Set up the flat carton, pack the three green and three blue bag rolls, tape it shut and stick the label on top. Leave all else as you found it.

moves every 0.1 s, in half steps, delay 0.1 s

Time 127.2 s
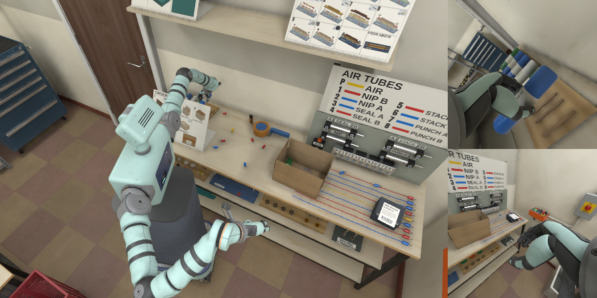C550 R521724345509582557599499486032t513517605i518562606m504562605e437724290 L456805610507600496585492448026t513480604i518440605m504441605e439713552

Lt502476492i499515496m500509497 B552481500
Lt502481495i499512497m500507498 B549482500
Lt501485496i499509497m500506498 B542485500
Lt501488497i500507498m500504498 B531489500
Lt500490498i500506499m500504499 B517493500
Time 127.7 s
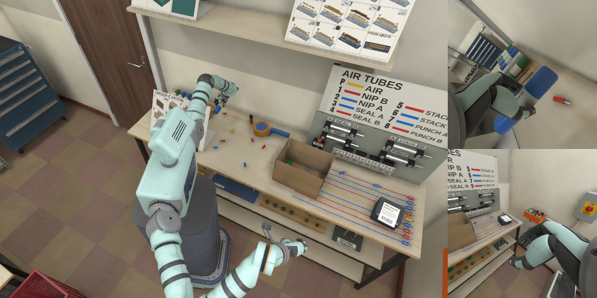C550 R549726330508582557599501486032t513517605i518562606m504562605e461724277 L483805595505600497585494448028t513481604i518440605m503441605e464713538

Lt501488497i500507499
Lt501481495i499512497m500507498
Lt502475492i499516496m500509497
Lt502475492i499517495m500510497
Lt502474491
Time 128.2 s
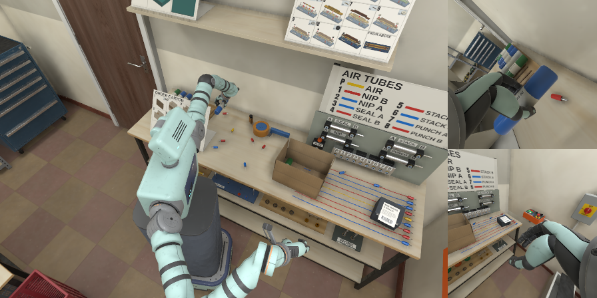C550 R549725330509582557599500486032t513517605i518562606m504562605e465723274 L483805595506600496585493448028t513481604i517440605m503440605e468713536

Lt502475492
Lt502476493i500515496
Lt501478493m501508497
Lt501480494i500513497m501507498
Lt501483495i500511497
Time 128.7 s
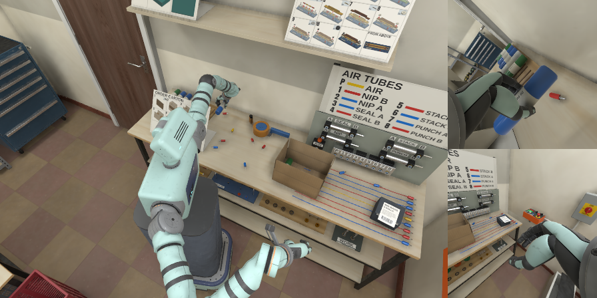C550 R550725330508582557599500486032t513517605i518562606m504562605e465724275 L484805594506600496585493448027t513480604i517441605m503441605e468713536

L514478493492514500500t501485496i500510498m500506498
L538446483475538503500t500486496i500509498
L553426472465554503500m500505498
L561426462461560502500t500484496i500510498m500506498
L565432454461562502500t501480495i500512497m500507498
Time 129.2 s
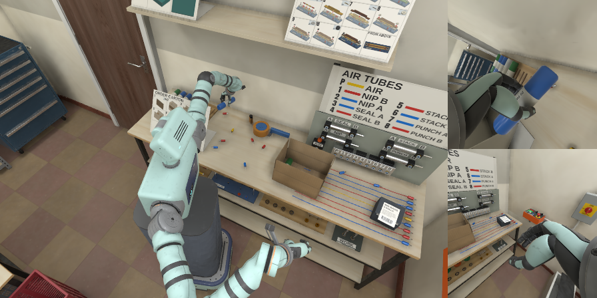C550 R550725330508582557599500486032t513517605i518562606m504562605e465724275 L493794589499597476566482427028t513481604i518440605m503440605e467708535

L568440447463562501500t502476493i500515496m500509498
L575452434465562499500t502476492m500509497
L577460422470564498500t502477493
L579466416472566496500t502478493i499514496
L577470412472564496500t502480494
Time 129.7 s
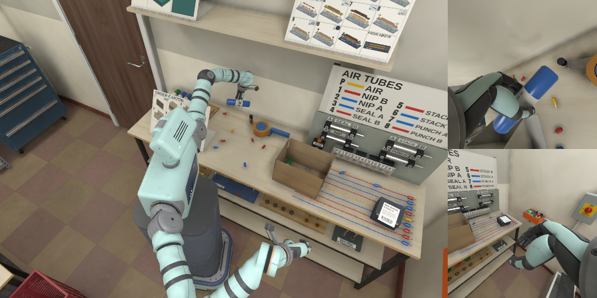C550 R550725330508582557599500486032t513517605i518562606m504562605e465724275 L511781573478586454520458411027t513480604i518440605m503440605e468704534

L576474407475564495500t502481495i499513497m501508498
L575478405477564493500t501482495i499512497m501507498
L575482403479562494500i500511497
L574486401481562492500t501483495
L570490398484560490500t501484496i500510498m500507498
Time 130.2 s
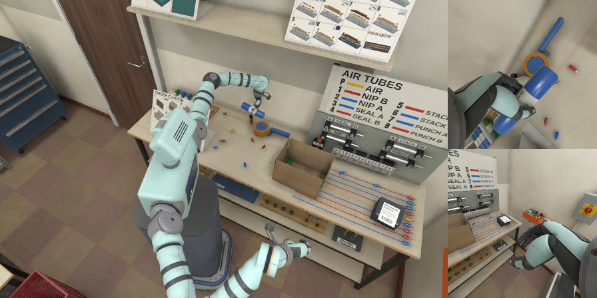C550 R550725330508582557599500486032t513517605i518562606m504562605e465724275 L534775545451577459461439431027t513480604i518440605m504440605e474709533

L570490398484560490500
L568490400486558489500t501482495i499511497
L566492397488558487500i499512497
L564492397490558488500
L564494397492556488500e564528468
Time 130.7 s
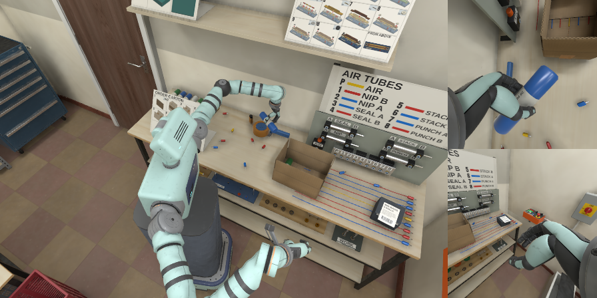C550 R550725330508582557599500486032t513517605i518562606m504562605e465724275 L554773518440578482426438474028t513481604i518440605m504440605e488717530

L563494394493554486500t502481495m500508498
L562494396495554485500
L560494396497554485500
L558496396497554485500
L558496398497552483500
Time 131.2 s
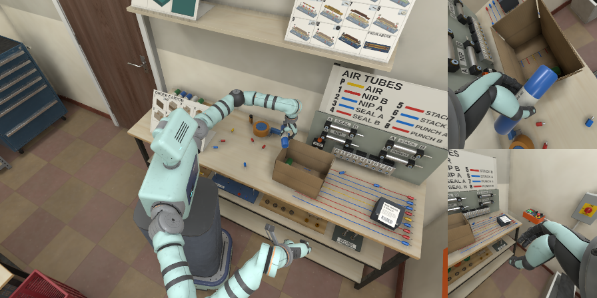C550 R550725329508582557599500486032t513517605i518562606m504562605e465724274 L571773492447584507417446515028t514481604i517440605m503441606e506725519

L558496398497550483500t501482495
L543518421499538487500
L518556463500518492500
L501582494
L494590507
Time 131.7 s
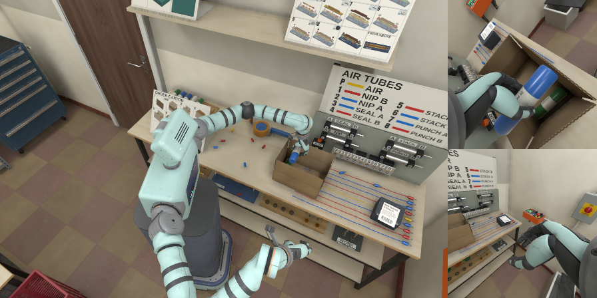C550 R550726329508582557599500486032t513517605i518562606m504562605e465724274 L584779470462590524424456548028t514481604i517440605m503441606e518734504

L495592505t500483496i500511498m500507498
L497590504
L498590502
L498590502t500484496i500510498
L498582502t501485496i500509498m500506498
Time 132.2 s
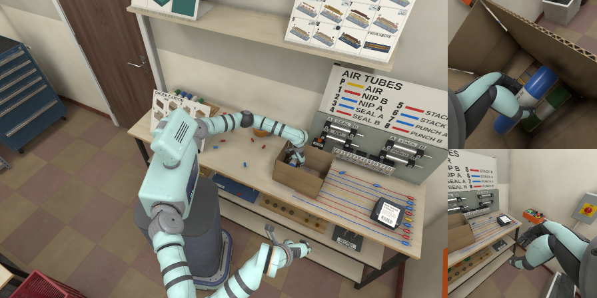C550 R550725329508582557599500486032t513517605i518562606m504562605e465724274 L584808471463590523424456548028t513481605i518440606m503441606e517747501

L496570501t501486497i500508498
L495556503
L497540504t501487497
L498524502t501486497
Lt501484496i499510498
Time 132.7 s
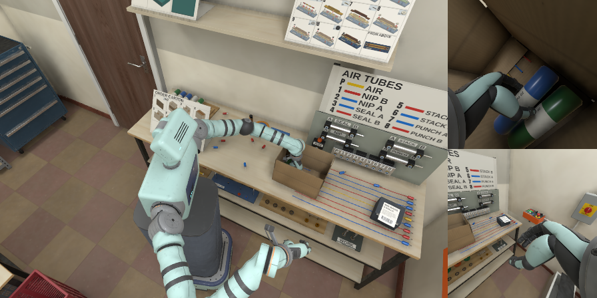C550 R550725329508582557599500486032t513517605i518562606m504562605e465724274 L584824471463590523424456547029t513482605i518440605m503441606e517755496

Lt501483496i499510497
L498496502
hold
Lt501481495i500511497m501507498
Lt501480494i500512497
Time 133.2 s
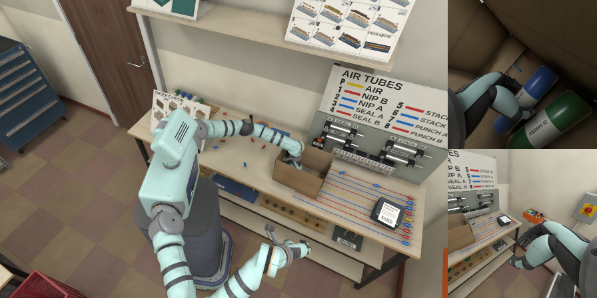C550 R550725329508582557599500486032t513517605i518562606m504562605e465724274 L584825471463590523424456547028t513481605i517441605m503441605e516757495

L498494502t501479494
Lm500508497
hold
hold
hold
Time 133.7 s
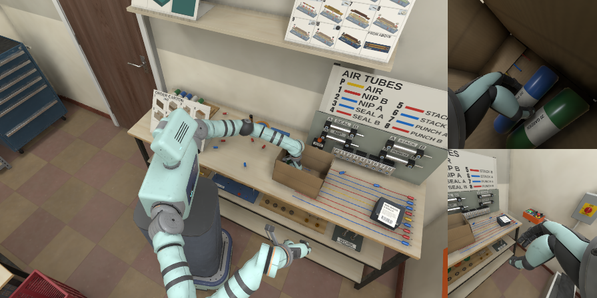C550 R550725329508582557599500486032t513517605i518562606m504562605e465724274 L584825471463590523423456547027t513481604i518441605m503441605e516756496

hold
Lt501487497i500508498m500505498
Lt500497500i500502500m500501500
Lt500501500i500499500m500499500
Lt500501500i500499500m500499500
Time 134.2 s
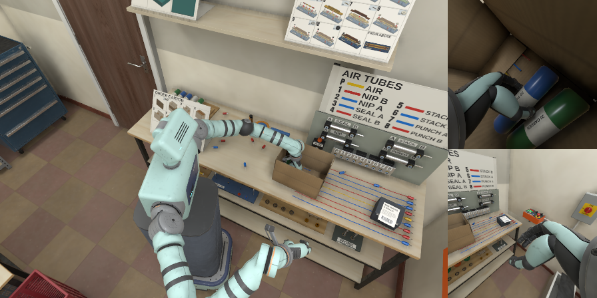C550 R550725329508582557599500486032t513517605i518562606m504562605e465724274 L584825471463590523423456547030t512482605i518440605m503440605e516756496

Lt500501500i500498500m500498500
Lt500502500i500498500m500498500
Lt500506500i500494500m500493500
Lt500509499i500491499m500491499
Lt500508499i500491499
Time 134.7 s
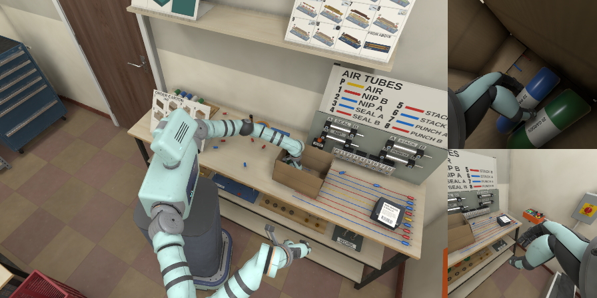C550 R550725329508582557599500486032t513517605i518562606m504562605e465724274 L584825471463590523423456547037t512485605i518436605m503436606e516756496

Lt500504500i500497500m500497500
L496490501i500501500m500501500
L496468501
L498440500t500499500i500502500
L498406502
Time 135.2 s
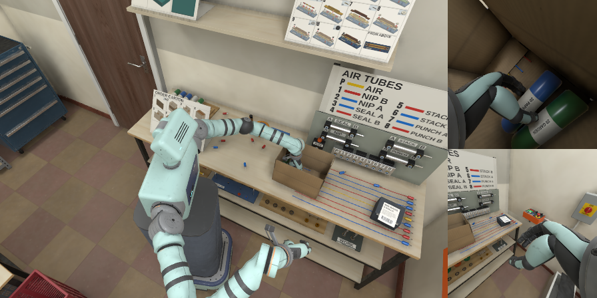C550 R550726329508582557599500486032t513517605i518562606m504562605e465724274 L584820471463590523423456547049t512492605i518430605m503430605e516755497

L498382502
L498372500
L497370504500498502500
L491372513502490502500
L482386529504476499500
